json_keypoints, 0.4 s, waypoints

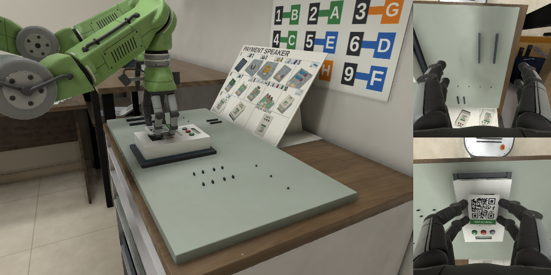R 430 -50 953, 0 -1 -100, -5 100 -1, 54, tips 19 -32 146, 18 37 146, -18 36 146, -18 -34 147. L 459 213 991, 0 0 -100, -5 100 0, 126, tips 19 74 147, 18 -74 147, -18 -74 147, -18 75 146. Base. Camera 272 -703 1184, 37 85 -36, 92 -40 1
{"right": {"points": [430.2, -49.1, 1073.1, 431.6, -86.5, 953.3, 427.9, -13.0, 952.9], "thumb": [18.5, -32.4, 146.4], "index": [18.4, 37.2, 146.3], "middle": [-18.4, 36.0, 146.3], "ring": [-18.4, -33.5, 146.8]}, "left": {"points": [459.1, 213.6, 1111.4, 455.2, 286.1, 991.1, 463.2, 140.2, 991.6], "thumb": [18.6, 74.3, 146.8], "index": [18.4, -73.9, 146.7], "middle": [-18.4, -74.1, 146.5], "ring": [-18.4, 74.6, 146.1]}, "base": [0.0, 0.0, 0.000]}

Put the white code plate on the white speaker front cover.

{"right": {"points": [433.2, -47.7, 1070.5, 432.8, -78.6, 950.9, 428.8, -20.2, 950.2], "thumb": [18.5, -26.5, 145.8], "index": [18.4, 27.6, 145.4], "middle": [-18.4, 26.4, 145.2], "ring": [-18.4, -22.7, 145.1]}, "left": {"points": [459.2, 213.6, 1111.2, 455.3, 286.2, 991.0, 463.3, 140.3, 991.4], "thumb": [18.5, 73.4, 146.8], "index": [18.4, -73.8, 146.1], "middle": [-18.4, -74.0, 146.6], "ring": [-18.4, 74.5, 146.2]}, "base": [-0.1, 0.0, 0.000]}
